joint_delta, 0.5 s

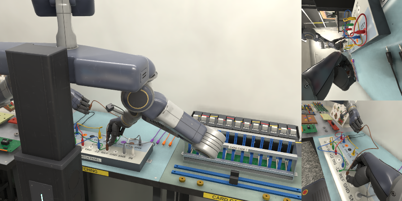R joints 67 52 -119 130 41 -55 41, 270 -11 83, -27 30 -91, 78 62 -3, 12, tips 15 27 124, 15 66 125, 7 43 74, -10 41 66, -22 39 59. L joints 65 61 -87 76 121 -83 -156, 471 186 99, 49 -62 -62, 79 62 0, 0, tips 17 -38 106, 19 -51 108, 6 -45 63, -11 -43 56, -22 -42 51. Torso joints 560. Base. Camera -829 -551 787, 88 28 -39, 31 -95 1

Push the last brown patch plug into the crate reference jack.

R400582739448746450484499t500500500i500500500m500500500r500500500l500500500 L499500500499500500500500t501495498i501505497m500500500r500500500l500500500
